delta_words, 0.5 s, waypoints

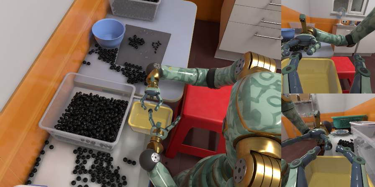R 57 762 530, -10 0 -99, -99 0 10, 26, tips 0 -18 97, 0 18 97. L 103 762 503, 30 0 95, 95 0 -30, 83, tips 0 50 97, 0 -49 96. Camera 1604, 2 79 61, 100 -3 0

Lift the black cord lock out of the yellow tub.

R left 2 down 1 near 11 open 1t500500500i500500500 L left 1 down 1 near 7t500499500i500500501
